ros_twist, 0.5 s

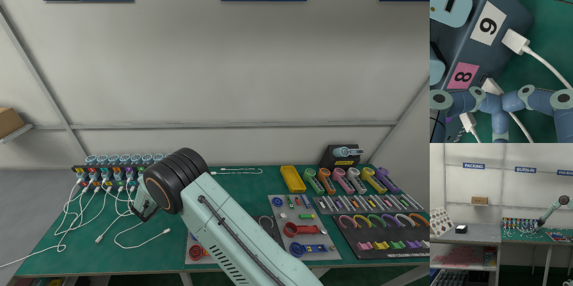R 633 135 31, 66 -37 -65, -58 29 -76, 0, tips 0 -7 131, 7 4 132, -9 4 132. Base. Camera 50 169 731, 71 -38 -59, -47 -88 0

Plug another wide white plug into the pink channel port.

twist: {linear: {x: 0.009, y: -0.003, z: -0.006}, angular: {x: 0.02, y: -0.01, z: 0.00}}
gripper: {position: 0.000}
thumb: {thumb_x: 0.000, thumb_y: 0.000, thumb_z: 0.000}
index: {index_x: 0.000, index_y: 0.000, index_z: 0.000}
middle: {middle_x: 0.000, middle_y: 0.000, middle_z: 0.000}
cmd_vel: {linear: {x: 0.000, y: 0.000}, angular: {z: 0.000}}
